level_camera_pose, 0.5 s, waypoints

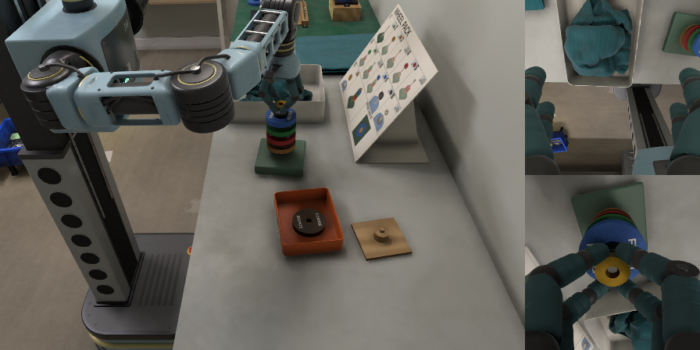R 28 537 861, 0 100 0, -95 0 32, 5, tips 18 -10 130, 19 11 130, -19 10 130, -19 -10 130. L 37 319 1109, 0 100 0, -1 0 -100, 112, tips 19 66 131, 19 -66 131, -19 -66 131, -19 66 131. Base. Camera 716, -2 66 75, 100 3 0
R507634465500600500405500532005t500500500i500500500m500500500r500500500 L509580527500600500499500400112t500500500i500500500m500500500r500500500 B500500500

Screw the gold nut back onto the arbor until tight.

R507634465500600500491500600000t499506498i502492496m502489495r502509497
